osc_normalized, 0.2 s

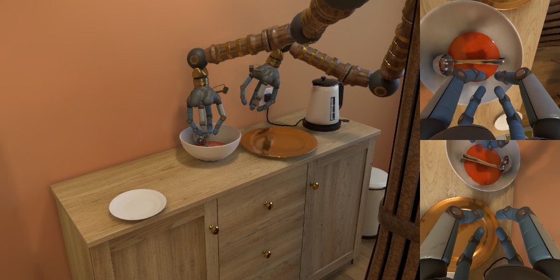R 685 -135 981, 26 35 -90, 68 -72 -9, 46, tips 0 -33 179, 33 0 179, 0 33 179, -33 0 179. L 693 117 930, -18 3 -98, -78 -61 13, 36, tips 0 28 178, 27 0 179, 0 -28 179, -28 0 179. Camera -401 1090 1526, 68 -61 -40, -68 -73 -3

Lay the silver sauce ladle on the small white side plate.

[0.000, 0.000, 0.000, 0.000, 0.000, 0.000, 0.53, 0.000, 0.000, 0.000, 0.000, 0.000, 0.000, 0.000, 0.000, 0.000, 0.000, 0.000, 0.000, -0.004, -0.020, -0.030, 0.000, 0.000, 0.000, 0.63, 0.000, 0.000, 0.000, 0.000, 0.000, 0.000, 0.000, 0.000, 0.000, 0.000, 0.000, 0.000]
